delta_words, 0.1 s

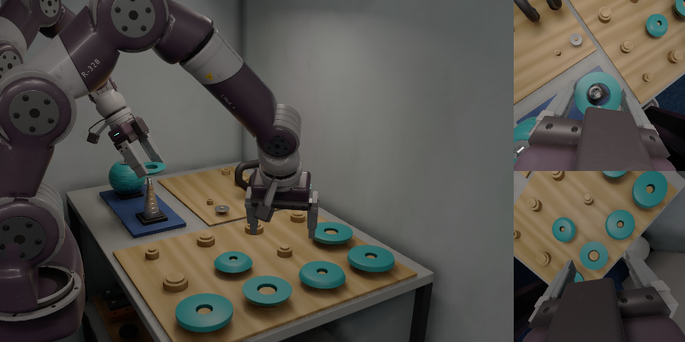R 51 404 841, 7 91 41, 99 0 -16, 94. L -265 419 1214, 51 85 -13, -24 0 -97, 82. Base. Camera 579, 0 33 94, 100 -1 0

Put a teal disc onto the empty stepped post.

R right 0 L down 7 near 1 close 12 B500500500
